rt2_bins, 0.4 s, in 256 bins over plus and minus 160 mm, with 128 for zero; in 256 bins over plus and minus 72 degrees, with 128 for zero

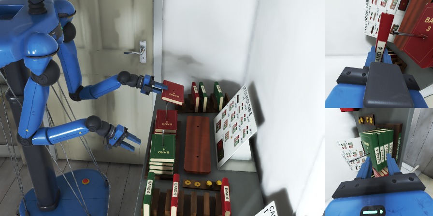R 430 -228 157, 81 0 -58, -58 0 -81, 43. L 588 101 256, 95 -11 -28, -28 1 -96, 22. Base. Camera 468 -1455 1209, 6 82 -57, 100 -6 2

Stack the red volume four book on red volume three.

0 128 128 128 128 128 128 139 102 91 122 126 104 126 255 128 128 128
